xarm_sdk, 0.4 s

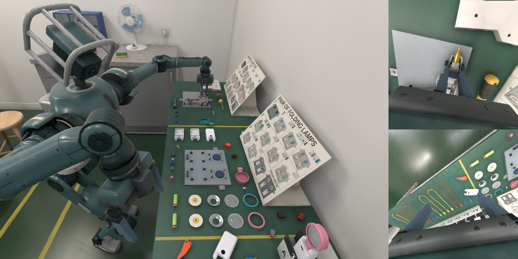R 467 -390 287, 25 -2 -97, 9 100 0, 110. L 402 681 45, 0 0 -100, 97 25 0, 22. Base. Camera 609 -605 695, -16 78 -61, 97 23 4
right.set_servo_cartesian([467.2, -390.0, 287.1, 179.9, 14.5, 174.6])
right.set_gripper_position(850)
left.set_servo_cartesian([401.7, 680.6, 44.6, 179.9, -0.1, 104.3])
left.set_gripper_position(167)
base.move(0.0, 0.0, 0.0)

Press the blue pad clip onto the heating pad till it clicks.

right.set_servo_cartesian([467.2, -389.9, 287.1, 179.9, 14.5, 174.6])
left.set_servo_cartesian([402.0, 680.3, 31.4, 179.9, 0.0, 104.3])
left.set_gripper_position(1)
